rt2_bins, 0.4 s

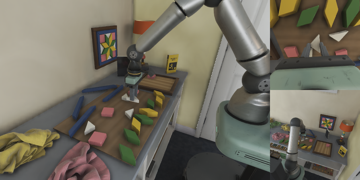R 541 110 58, 0 0 -100, -10 100 0, 33. Base. Camera 246 720 446, 38 -80 -46, -90 -44 3

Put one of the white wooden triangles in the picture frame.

0 123 62 141 128 127 125 192 128 128 128
